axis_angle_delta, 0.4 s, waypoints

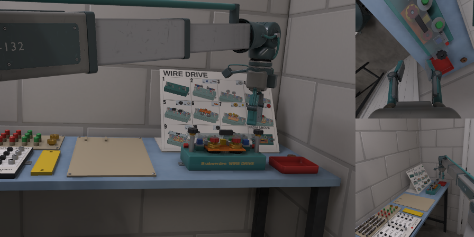R 520 -719 155, 0 0 -100, 80 -60 0, 50. Base. Camera -416 -306 331, 96 -20 -19, -19 -98 6

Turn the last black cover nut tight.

position: -9.3 6.4 1.6; rotation: 0.62 0.74 0.26 0.2
